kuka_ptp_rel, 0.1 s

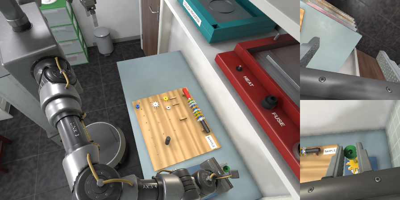R joints 53 97 -79 79 -11 11 -87, 476 -786 322, 80 -11 -59, -14 -99 0, 23. L joints 150 28 -119 137 -53 37 -162, 349 190 493, 0 0 -100, 0 100 0, 110. Torso joints 929. Base. Camera 144 -731 1017, 30 46 -83, 84 -54 1

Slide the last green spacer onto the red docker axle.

R: PTP_REL {A1 -0.18, A2 0.05, A3 -0.40, A4 0.08, A5 0.60, A6 -0.01, A7 0.14}
R: GRIP(0.0)
